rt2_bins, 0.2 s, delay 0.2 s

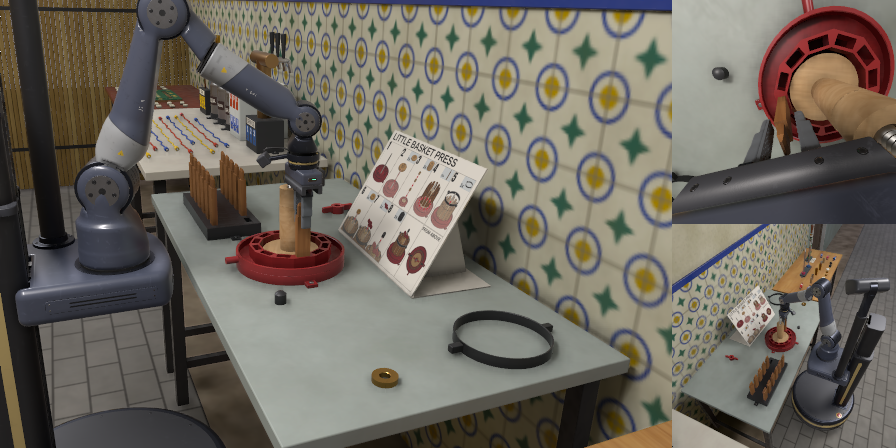R 450 -109 136, 0 0 -100, 1 100 0, 32. Base. Camera -16 -1335 587, 38 86 -33, 92 -40 3

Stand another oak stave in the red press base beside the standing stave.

0 101 133 129 128 128 108 181 128 128 128
